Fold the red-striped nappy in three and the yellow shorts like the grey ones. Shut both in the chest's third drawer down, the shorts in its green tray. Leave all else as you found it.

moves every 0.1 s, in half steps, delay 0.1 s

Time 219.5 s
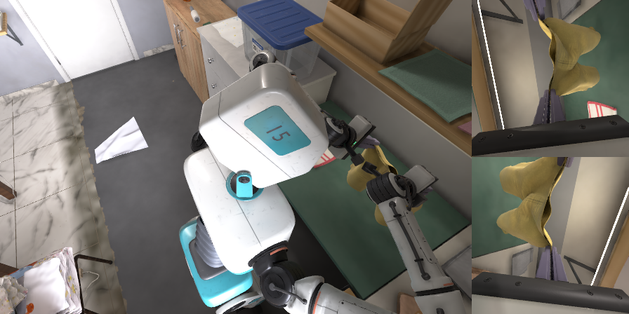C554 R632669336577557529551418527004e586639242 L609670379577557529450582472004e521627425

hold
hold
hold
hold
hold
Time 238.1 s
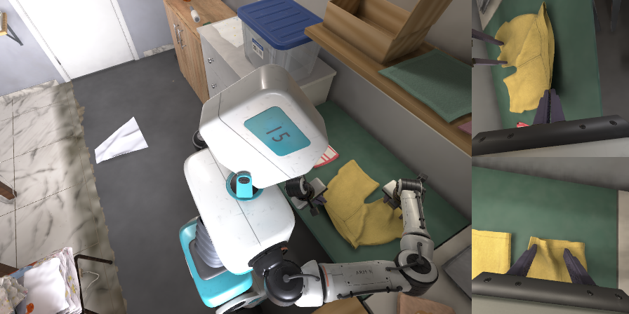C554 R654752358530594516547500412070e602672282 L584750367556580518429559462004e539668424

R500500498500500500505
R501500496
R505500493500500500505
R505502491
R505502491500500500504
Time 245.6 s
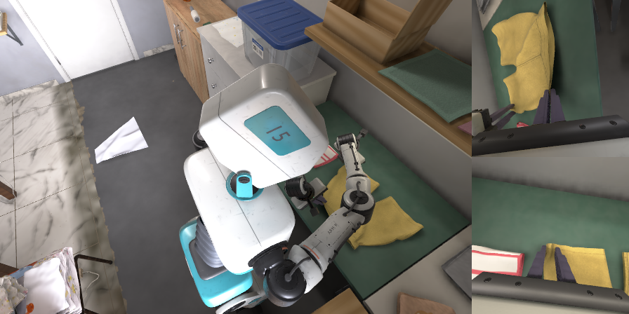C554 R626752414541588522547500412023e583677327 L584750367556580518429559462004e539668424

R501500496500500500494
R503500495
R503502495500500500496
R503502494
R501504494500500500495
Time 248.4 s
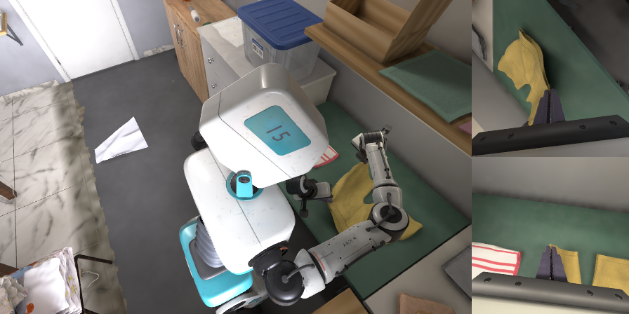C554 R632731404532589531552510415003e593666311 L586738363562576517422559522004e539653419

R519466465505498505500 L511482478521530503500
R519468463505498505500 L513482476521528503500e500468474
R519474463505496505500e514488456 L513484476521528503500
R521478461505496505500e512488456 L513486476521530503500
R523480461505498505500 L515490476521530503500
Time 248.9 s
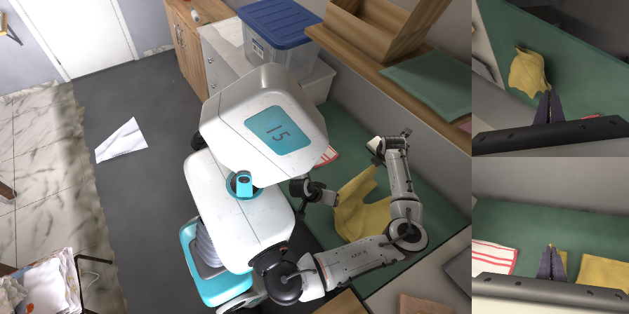C554 R636723395528589535553516417003e598662299 L589734357564575515430549551004e540645411

R523482459505498505500 L515490474523528503500
R524484454505498505500 L516490472523528503500
R524486452505496505500 L516492470521530505500
R526490454505496505500 L516494472521530505500
R526494454505498505500 L514496472521528503500
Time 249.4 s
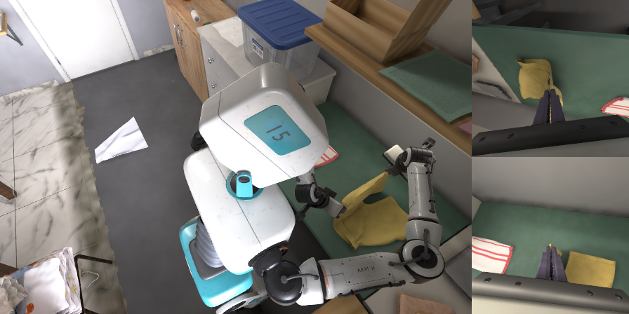C554 R644717381522589541555524420003e601662286 L594731349565575512449531580004e540640404

R526500454503498506500 L514498470521528503500
R524502454505498505500 L516500470521530505500
R526506454505498503500e501504464 L516504470519530505500
R526508452505496503500 L514506470519530505500
R524510454505496505500 L514506472519530505500
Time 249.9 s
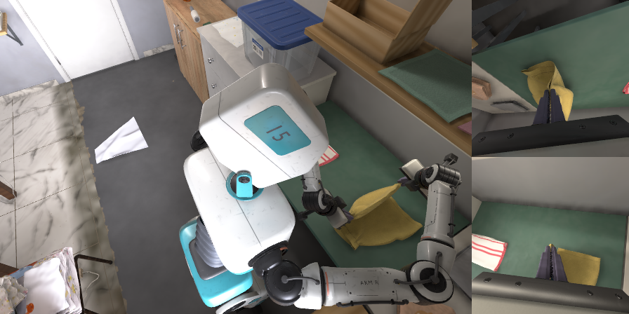C554 R651718368517588545555529422003e601665275 L598731341565576509473511596004e541639396

R522514455505498507500 L514506472521530505500e508510483
R525514458505498505500 L515508474519530505500e511522492
R523518461505498505500 L513510474519530505500e509522495
R521522463505498505500 L513512476519532503500e512530496
R519526463505498503500 L511514476519532503500e512530496
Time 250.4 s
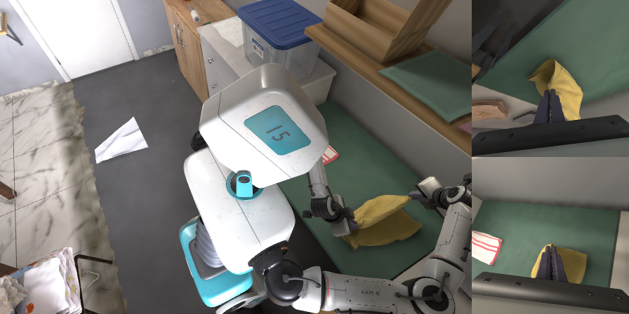C554 R657722357511586549556536425003e601669267 L602734333563578505502492600004e543642392

R519530465505498503500 L511516478517530506500e510526497
R518532467505496505500 L509518479517532506500e510530499
R516534472505498505500 L507520481517532506500e508526499
R513536476505498505500 L508520485517532504500e508528499
R511534478505498505500 L506520487517532504500e509532505
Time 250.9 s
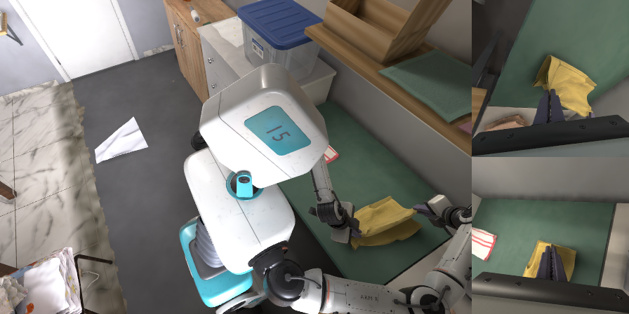C554 R662731347506584553555542428003e601675263 L605739327560580501532476592004e546650391

R510536483505498505500 L505520489517530504500e506524501
R508534487505498503500 L505518491515528504500e503512495
R507530489505498503500 L503518492511524505500e504520501
R503526494 L501514494508520503500e503522510
R501522496502500502500 L500512498506516501500e503520508
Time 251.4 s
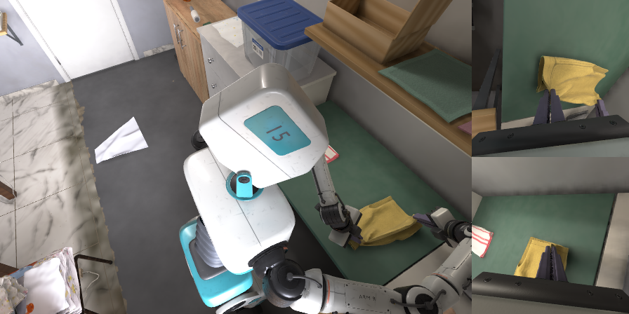C554 R664740343501582557555547431003e600680265 L606744324556583496555466576004e547656392

R502514498502500502500 L500508500504510501500e501508506
R502508500 L500504500502506500500e500502502
L500502500e500500500
Le500500500
hold
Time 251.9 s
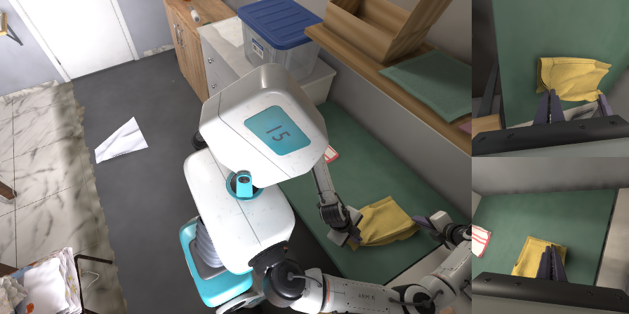C554 R665743343500581558555548432003e600682266 L606745324556583495561464571004e548659393

hold
Le503518506
L500500498502500502500e504540514
Le503556520
L500500502500500500500e501562522
Re500500500 L500500502e499562520
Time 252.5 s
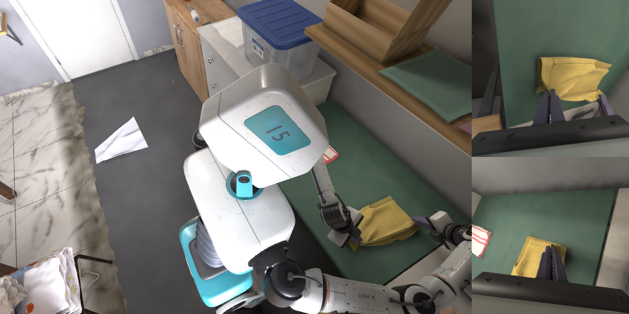C554 R665743343500582558555548432003e600682265 L606745324555583495561464571004e548666396

Le496560515
R500500498502498502500 L500502500502502500500e497548505
R501500496504498499500 L500502500504504499500e498520500
R503504494508496499500 L500504498506506499500e501498494
R505506491514496498500 L499506496508508499500
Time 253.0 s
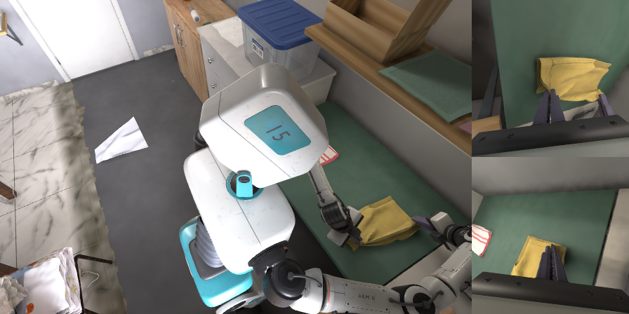C554 R665743342500581559555549433003e600683265 L606746324555583496562463569004e548679399

R505506491516496498500 L502506498512510498500
R505506489516496496500 L502506498512510498500
R507506489516494496500 L500506498512510498500
R507506489518494496500 L500506498512512498500
R505506493514496498500 L500506498510510501500
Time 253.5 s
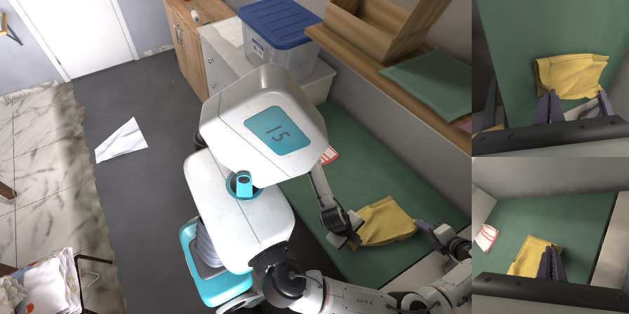C554 R666745340499572570560556443003e599688263 L607747324556583499567455559004e548677395

R505504493510498499500 L500504498506506501500
R502502498
hold
hold
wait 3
R498498502500500500510 L502500502500500500505
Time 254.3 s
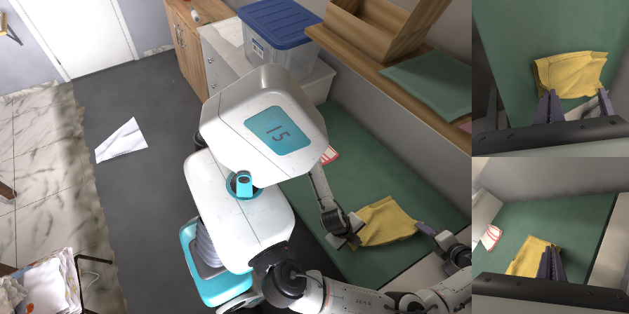C554 R667746338498566575562560449003e598690263 L607748323556583501570452553004e548677394

R494496503500500500513 L505498505500500500512
R495494505 L507496505
R495496505500500500515 L507494505500502500512
R493494505 L507494505
R494496503 L507496505
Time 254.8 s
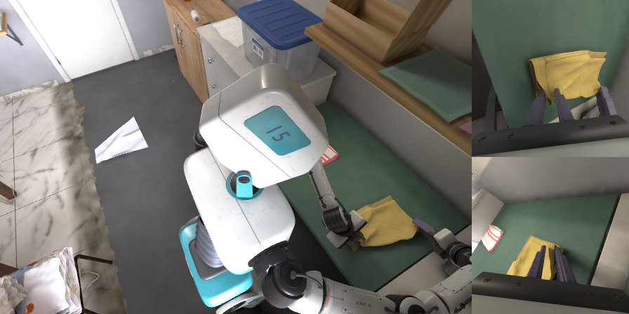C554 R666745339498566575562560449024e598690261 L608747325556583500570453553024e548676395

R496498503
hold
R500500500
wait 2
R502498498 L498498498
R503498494 L494496497
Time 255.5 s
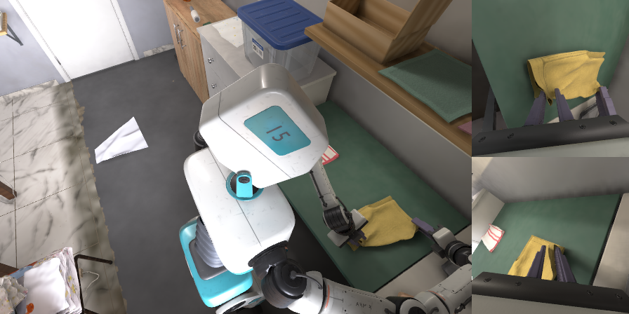C554 R665744340498566575562560449024e598690260 L609747325556583500570452553024e548676395

R505494489 L487492494
R506492483 L483488492
R505486475 L477480493
R504480469500500500503 L475472497500498500503
R500472472498498498500 L479466507496494501500
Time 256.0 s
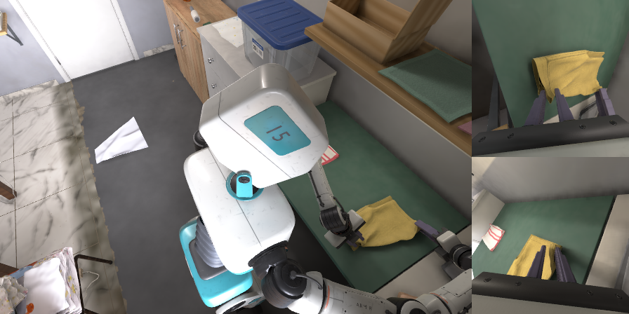C554 R666742336498566575562560449024e598689259 L605744323556583500570452553024e548674395

R495470477495496497505 L484464514492490503505
R492476485493494495500 L491470519485484506500
R495482491493492493500 L495478519479476509500
R495486495491490493500 L497484519477474509500
R495486495491490493503 L496488517477474507500
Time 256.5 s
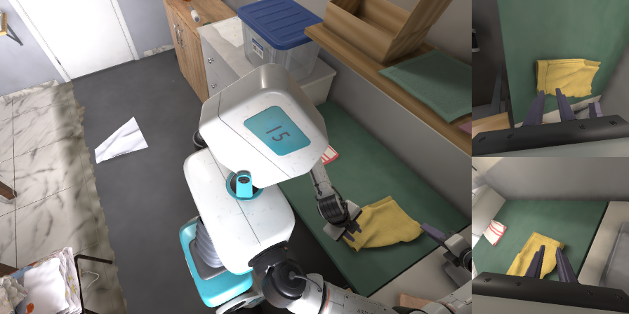C554 R665735330498570572566555449029e597685254 L601735327553585498564462566029e547672401

R495486497491490493500 L498488516477472507500
R497488496491490493500 L500488516477472509504
R497490496491490491500 L498490516477472509500
R495492497491490493500 L498490516477472507505
R495490497491490493500e502478502 L500490514477474507500
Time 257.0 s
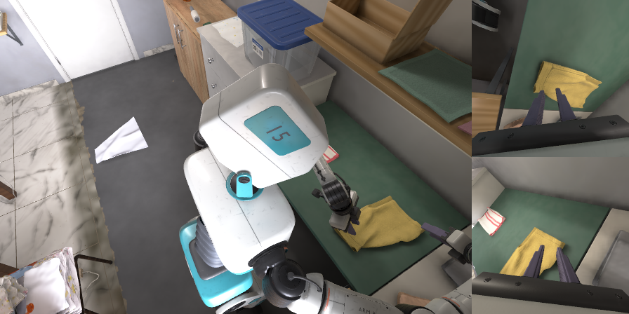C554 R664732329497576565575545451032e598681255 L600732332547588491546484588029e545675409

R495490497491490493504e500480500 L502492514477472509506
R495490497493490493500 L502492514479472509500
R495492497493490493505 L502492512479472509500
R495494497491490493500 L502492512479472509500
R495496497491488493507 L502494512481470509500
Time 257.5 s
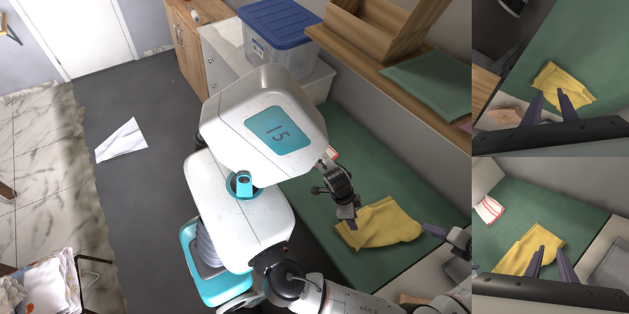C554 R663729328496581558582536456032e598677255 L600729336543589484521507598036e543679415

R494496499493488495500 L503496510481470509500
R494496497493488495500 L505496509481470509504
R494496497493488495500 L505496509483470508500
R494498497495486495500 L505498507483470508505
R494498497495486495500 L509498505483470510500
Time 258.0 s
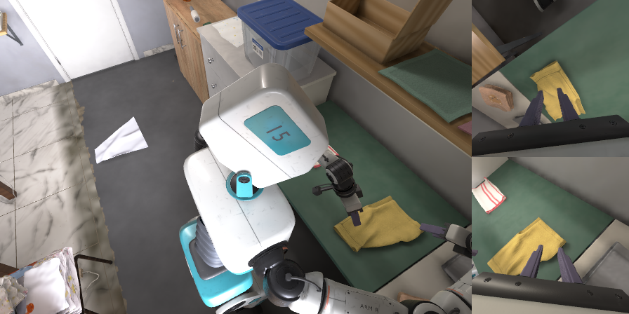C554 R661728327495585552589528463039e599675257 L601728338541589480491526596036e541683418

R494498497495486495504 L509500505485470510507
R492500497495486495500 L509500505485468510500
R492500497493486495506 L511500507486468512500
R492500499493486495500 L511500507486470512500
R490502501495484495500 L513500506484470512503
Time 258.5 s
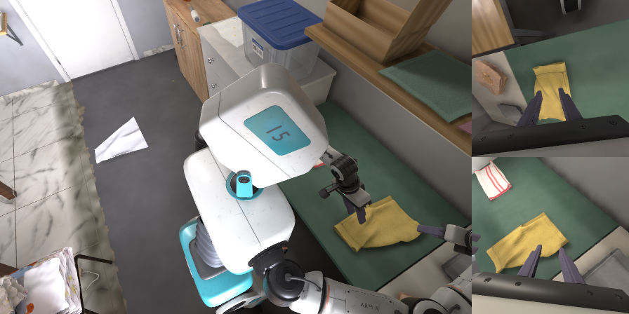C554 R659728326493588547594522473045e599674258 L603728340539590478463537585043e541686417

R488502502495484495500 L513502506484470512500
R488500502495484495503 L515502506486470512500
R488500502497484494500 L515500508486468512500
R488502502497484494500 L515500508486468512503
R486502502495484495500 L515502506486470512500
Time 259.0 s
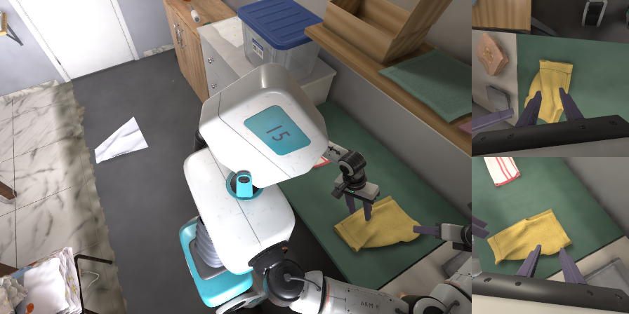C554 R656728327491591541598515489048e600674258 L608728342534591475433542561046e541688416

R486502504495484495503 L515502506486470512500
R486502504495482495500 L517500508486470514500
R486502504495482495500 L517502508486470514503
R486502504497484494500 L517502508486470512500
R486502504497482494503 L517502508486470512500
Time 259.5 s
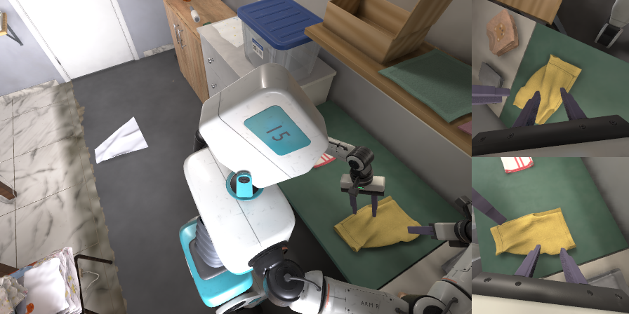C554 R653729327489593536599510504051e600673259 L612728344530591472413538532052e541690414

R486502502497482496500e500492500 L517504508484470514500
R484504504495482497500 L519504509484470514503
R486504504495484495500 L519504509486470514500
R485504506497482494503 L519502507486470514500
R484504504497482494500 L519504507486470514500
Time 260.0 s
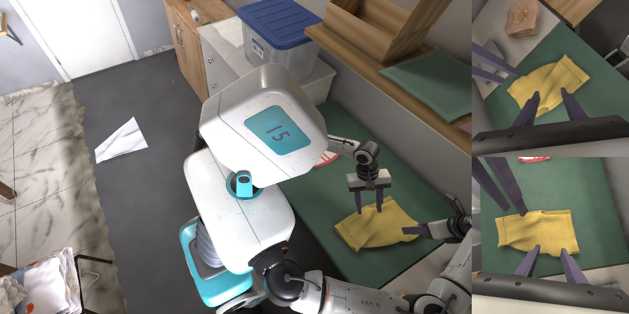C554 R648729329488595531598505521054e600672259 L617729347526590466404528500055e542691411

R486504504497484496500 L519504507488472514500
R492502501498490498500 L511502505493482509500
hold
R500500500
L500500500
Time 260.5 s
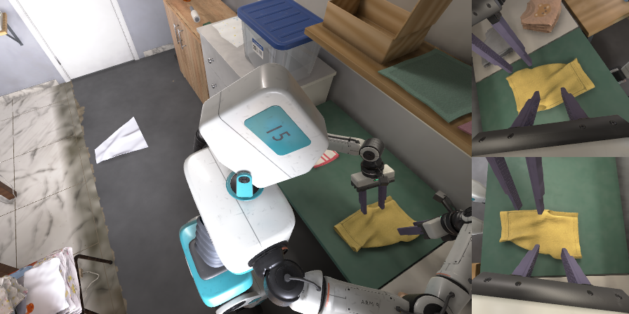C554 R646730329488595527595503532057e600672259 L621730348524590463404517479055e543691409

R498500502500498500500 L502502500500498500503
R494502503500492498500 L508502503495488507500
R488504504497486496503 L515504506489478512504
R486506504497484496500 L517504508488474512500
R488504504497486496500 L515506506488476512505
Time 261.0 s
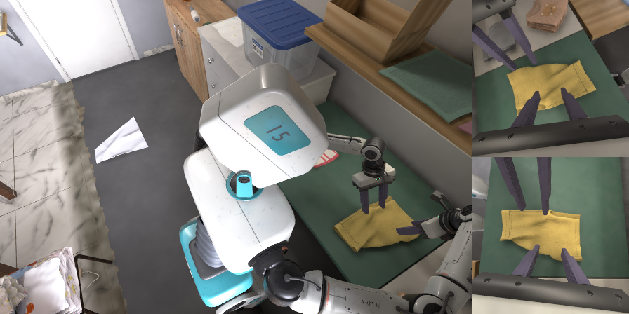C554 R645730330488596526593502536057e600672260 L622730348523590463405513472055e543691408

R490504503497488496500 L513504504491482511500
R492502503500490498500 L510502503495486509500
R494502501500494500500 L506502501497490505500
L504502501498494502500
L502500502498496500500
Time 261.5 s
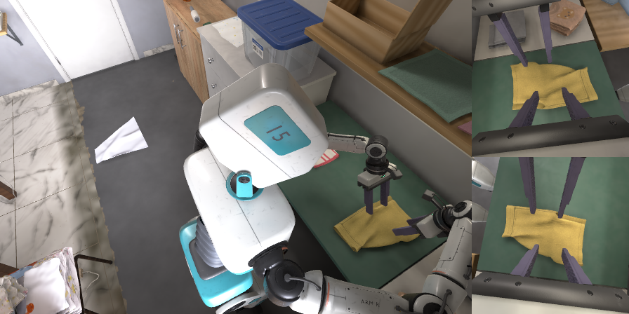C554 R642731331488596523588500547060e600673260 L626731349522588459411500454060e544691406

hold
hold
hold
R498502500 L502504502
R498506502 L504506501
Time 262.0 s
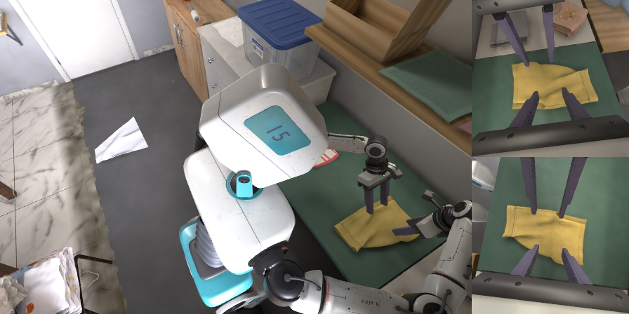C554 R642732331488596523588500547060e600673260 L626731350522588458412500452060e544691406

R496512503 L506510499
R495514505 L508514499
R495518505 L510520501
R493524505 L512524500
R494528503 L512526500
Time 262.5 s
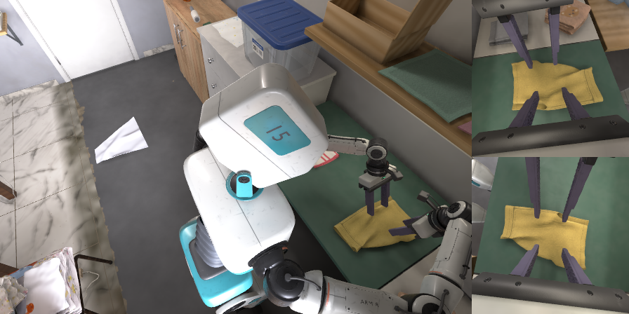C554 R640735332488596523588500547060e600674260 L628736350522588458412500453060e544691404

R496528503 L510528499
R497526505 L506528497
R496528503 L504528499
R498528502e500502500 L504526499
R498528502e500506502 L502526500
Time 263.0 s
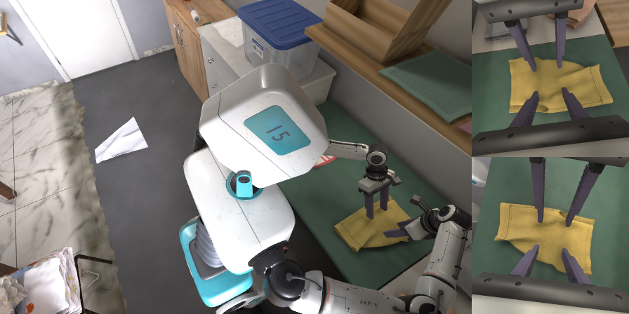C554 R639743333487596523588500547060e600678260 L630743350522588458412500452060e544693401

R500526502e501512504 L500526498
R500528500e500508502 L500526498
R500526500e500508502 L500524500
R500518502 L500518500
R498512502 L500512500
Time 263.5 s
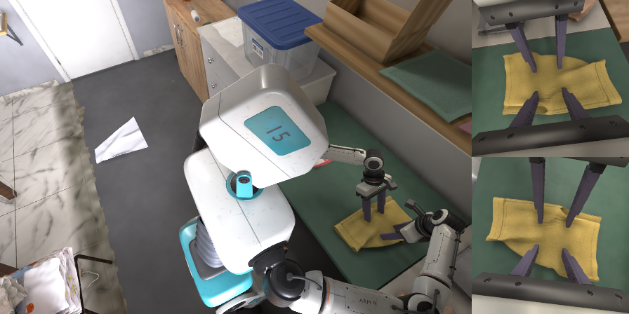C554 R639751333487596523588500547060e600680260 L630750349522588459412500452060e544696400

R500508500 L500508500
hold
hold
R500502500
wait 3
R500502500500500500493 L502500500500500500493
hold
hold
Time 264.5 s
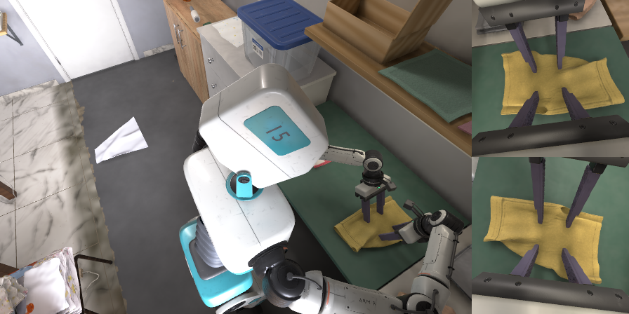C554 R639752333488596523588500547060e599681260 L630751349522588458412500452060e544697399

R500502500500498500504 L500502500500500500504
hold
hold
R500500500500500500494 L500502500500500500493
hold
hold
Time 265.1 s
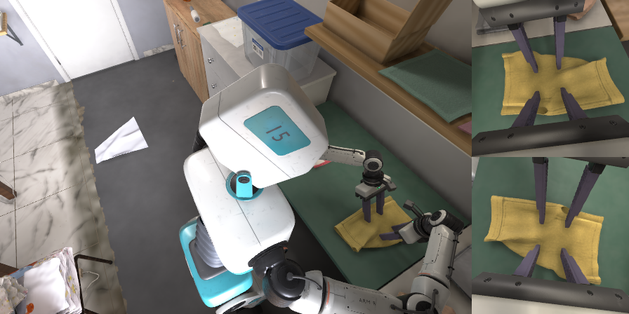C554 R639752333487596523588500548054e599681260 L630751349522588458412500453054e544697399

R500502500500500500504 L500500500500500500504
hold
hold
R500500500500500500494 L500502500500500500495
hold
hold
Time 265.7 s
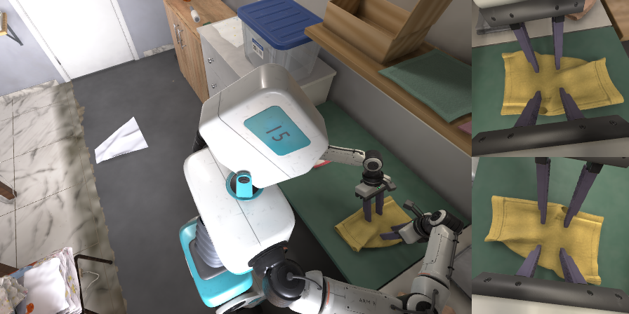C554 R639752333487597523588500548048e599681260 L630751349523588458412500453048e543697399

hold
hold
hold
R500502500500500500494 L500500500500500500493
hold
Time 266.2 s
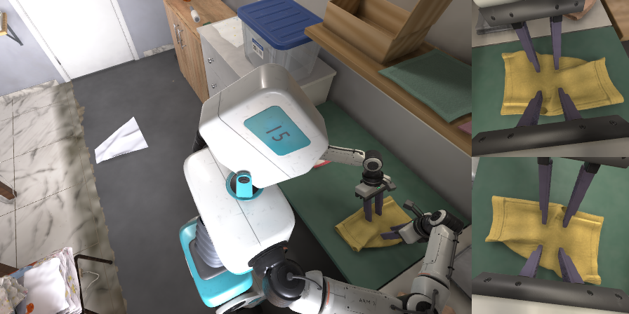C554 R639752333487597523588500548035e599681260 L630751349523588458412500453035e543697399

hold
R502502500500500500494 L500502500500500500494
hold
hold
R500500500500500500494 L502500500500500502494
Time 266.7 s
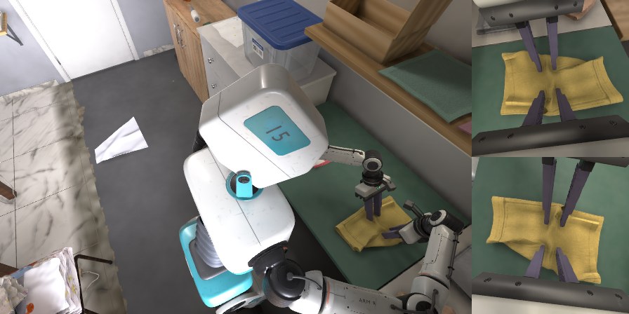C554 R639752333487596523588500548030e599681260 L630751349523588458412500453029e543697400

hold
hold
hold
R500502500500500500493 L500502500500500498494
hold
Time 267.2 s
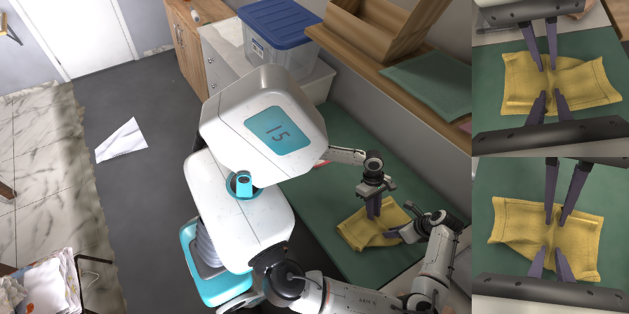C554 R639752333487597523588500548017e599681260 L630751349522588458412500453017e544696399

L500502500
hold
R500502500500500500494 L500500500500500502494
hold
hold
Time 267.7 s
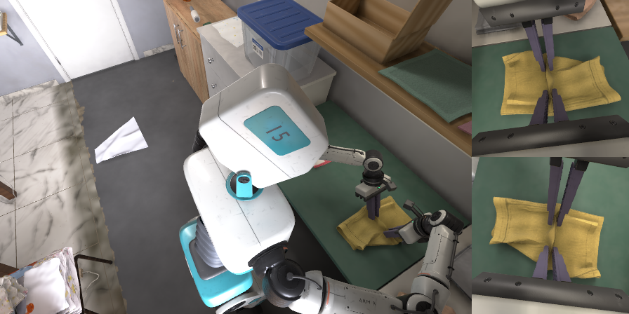C554 R639752333488597523588500548011e599681260 L630751349522588458412499453012e544697399

hold
R500500500500500500497 L500502500502500498496
R500500500500500500497
L500502500500500500500
hold
